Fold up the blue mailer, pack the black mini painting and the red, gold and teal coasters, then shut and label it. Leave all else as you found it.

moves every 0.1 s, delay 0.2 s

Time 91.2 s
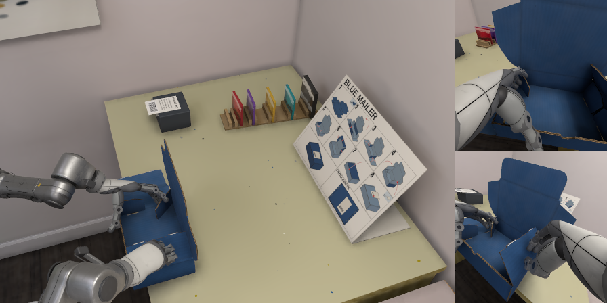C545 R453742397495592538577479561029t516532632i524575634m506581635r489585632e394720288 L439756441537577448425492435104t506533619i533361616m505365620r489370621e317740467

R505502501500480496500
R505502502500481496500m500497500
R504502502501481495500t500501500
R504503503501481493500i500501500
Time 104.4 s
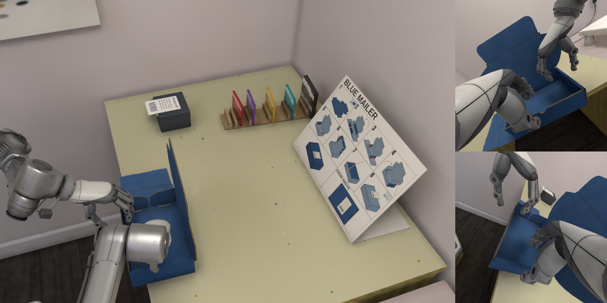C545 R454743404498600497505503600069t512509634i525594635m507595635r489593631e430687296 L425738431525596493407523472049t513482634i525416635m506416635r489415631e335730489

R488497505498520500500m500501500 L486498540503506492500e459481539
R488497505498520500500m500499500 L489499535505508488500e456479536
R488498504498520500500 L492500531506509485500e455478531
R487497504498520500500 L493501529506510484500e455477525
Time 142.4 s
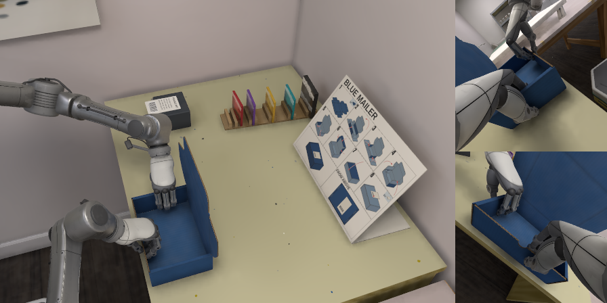C545 R449756417500600500591500541000t517541634i524556635m507555634r488553632e417722319 L457763460503599489477511597005t516462635i525441635m506442635r489443632e370704513

Rt499515494 Lt501481493 B551507485
Rt499515495 Lt501481493 B554507485
Rt499515495 Lt501481493 B556507484
Rt499515495 Lt501481493 B557507483
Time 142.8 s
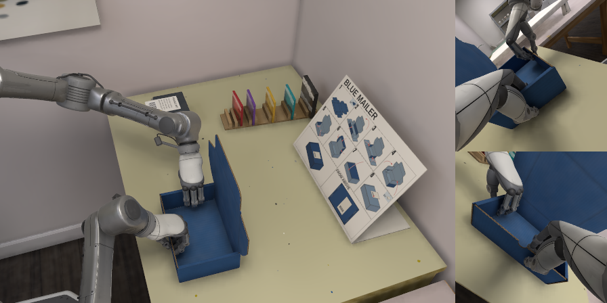C545 R469756420500600500593500537000t517541634i525556635m507555634r488553632e433722324 L479763463502599489482511598005t516462634i525441635m506442635r489443632e394704520

Rt499515495 Lt501481493 B557508483
R499499499t499515495 Lt501481493 B556508484
Rt499515495i499494498 Lt501481494 B553507485
Rt499515494 Lt500481494 B549506486
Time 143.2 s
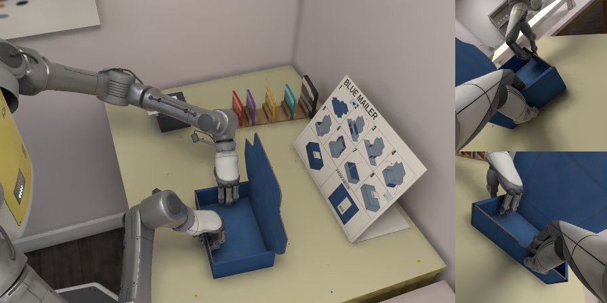C545 R493756423500600500595500533000t517541634i525556635m507555634r488553632e452722328 L504763465502599489486511598005t516462634i525441635m506442635r489443632e422704526

Rt499515494m499496498r501497498 Lt500481494 B544505487
Rt499515494 Lt500481493r500504498 B538505489
Rt499515495 Lt500481493 B531504491
Rt498515495 Lt500481493 B524504493
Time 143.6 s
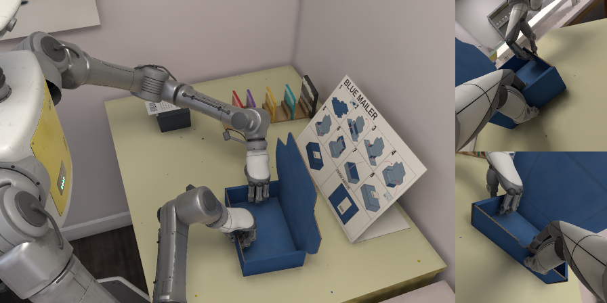C545 R511756424500600500596500529000t517541634i525556635m506555634r489553631e467722331 L525763466501599489490511599005t516462635i525441635m506442635r489444632e444704530

Rt498515495 Lt500481494 B516502495
Rt498515494 Lt500481494 B508501497
Rt498515494 Lt500481494
Rt498515494 Lt500481493
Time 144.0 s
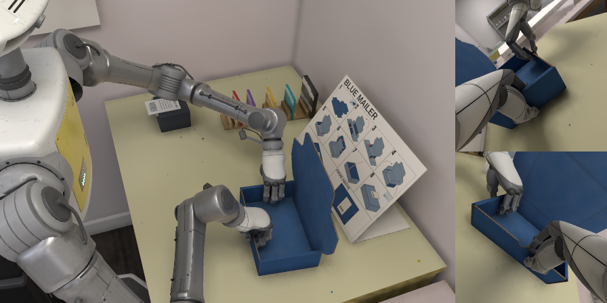C545 R518756425500600500596500528000t517541634i525556635m506555634r489553631e473722332 L532763466501599489492511599005t516462635i525441635m506442635r488444631e453704531

Rt498515495 Lt500481493m500501499
Rt498515495 Lt500481493
Rt498515495 Lt500481494
Rt498515495 Lt500481494
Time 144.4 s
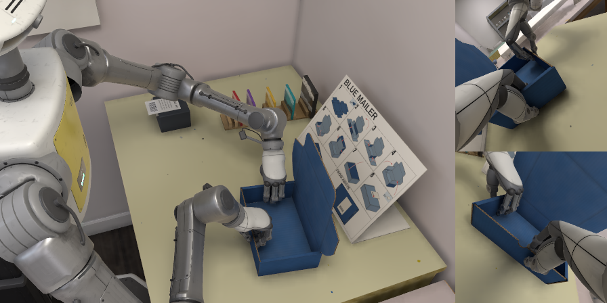C545 R518756424500600500596500528000t517541634i525556635m506555634r489553631e473722332 L532763466501599489492511599005t516462634i525441635m506441635r488443631e454704531

Rt498515494 Lt500481494i498510496
Rt498515494 Lt500481493m500502500
Rt498515494 Lt499481493
Rt498515495 Lt499481494
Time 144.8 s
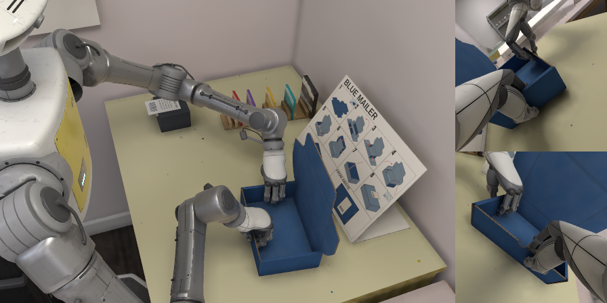C545 R518756424500600500596500528000t517541634i525556635m506555634r489553631e473722332 L532763466501599489492511599005t516462635i525441635m506441635r488443631e454704531

Rt498510497i499496499m500498499r500498499 Lt499488496i499507497m500501499r500503499
Rt500502500i500499500m500499500r500499500 Lt500497499i500502499m500500499r500501500
Rt500499500i500501500m500501500r500501500 Lt500501500i500499500m500499500r500499500
Lm500499500
Rt500500499i500501499m500501499r500501500 Li500499500m500498500r500499500
Rt500500499i500501500m500502500r500502500 Lt500500499i500499500r500498500
Rt500497500i500504500m500504500r500504500 Lt500503500i500496500m500496500r500496500
